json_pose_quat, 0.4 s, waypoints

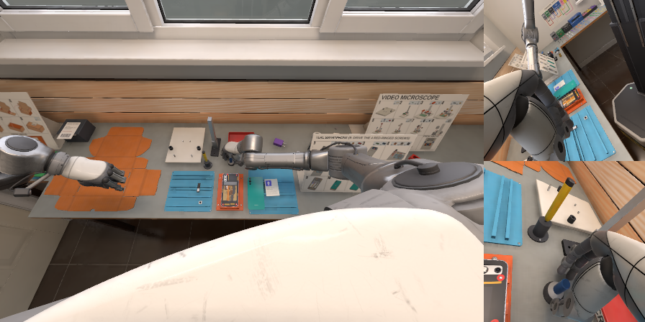R 580 -111 26, -1 3 -100, 79 61 1, 37, tips 14 24 134, 25 78 135, 7 78 135, -11 43 72. L 451 300 273, -6 -16 -98, 31 94 -17, 0, tips 23 -48 87, 19 -52 135, 6 -47 80, -11 -44 71. Base. Head -18 60. Camera 119 -19 829, 47 -16 -87, -31 -95 0
{"right": {"position": [0.580, -0.111, 0.026], "rotation": [0.011, -0.439, -0.899, -0.010], "gripper": 0.037, "thumb": [0.014, 0.024, 0.134], "index": [0.025, 0.078, 0.135], "middle": [0.007, 0.078, 0.135], "ring": [-0.011, 0.043, 0.072]}, "left": {"position": [0.451, 0.300, 0.273], "rotation": [0.015, -0.157, -0.984, 0.086], "gripper": 0.000, "thumb": [0.023, -0.048, 0.087], "index": [0.019, -0.052, 0.135], "middle": [0.006, -0.047, 0.080], "ring": [-0.011, -0.044, 0.071]}, "base": [0.000, 0.000, 0.000], "head": [-0.315, 1.046]}

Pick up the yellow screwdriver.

{"right": {"position": [0.585, -0.084, 0.121], "rotation": [0.004, -0.440, -0.898, -0.003], "gripper": 0.045, "thumb": [0.013, 0.020, 0.134], "index": [0.025, 0.082, 0.135], "middle": [0.007, 0.082, 0.135]}, "left": {"index": [0.018, -0.052, 0.135]}, "head": [-0.313, 1.046]}
